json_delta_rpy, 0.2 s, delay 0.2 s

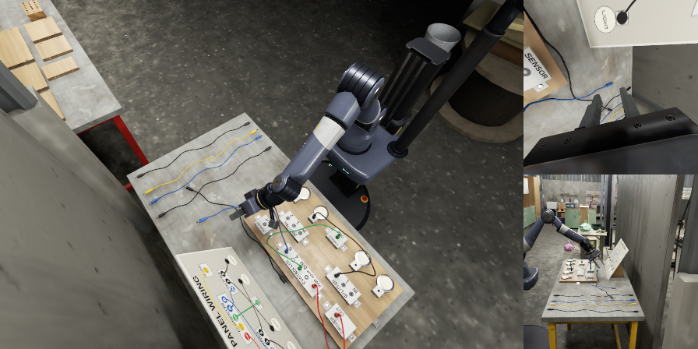R 688 22 151, 59 -32 -74, 80 14 59, 35. Base. Camera 841 326 1008, -32 -39 -87, -80 60 3

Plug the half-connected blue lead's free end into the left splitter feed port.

{"arm": {"position": {"x": 17.0, "y": -28.1, "z": -6.1}, "rotation": {"roll": -9.4, "pitch": 2.4, "yaw": 9.7}}}
